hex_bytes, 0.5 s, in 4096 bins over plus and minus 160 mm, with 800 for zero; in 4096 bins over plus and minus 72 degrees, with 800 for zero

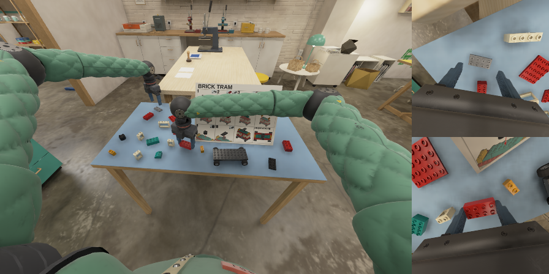R -96 498 470, 0 100 0, 92 1 -40, 63. L -341 474 848, 0 100 0, 79 0 -62, 77. Base. Head 6 43. Camera 540, 0 69 72, 100 0 0

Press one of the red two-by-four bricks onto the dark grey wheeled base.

8ABB4566E8007FF9DB86F8008008008008008004CD800800800800800
